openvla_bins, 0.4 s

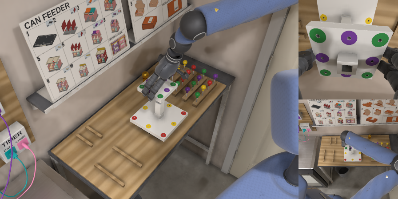R 37 -55 1217, -26 53 81, -60 56 -56, 111, tips 0 -69 177, 15 65 178, -15 65 178. Base. Camera 1091, 1 -70 -71

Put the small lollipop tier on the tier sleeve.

135 129 130 128 126 129 162 128 128 128 128 128 128 128 128 128 128 128 128
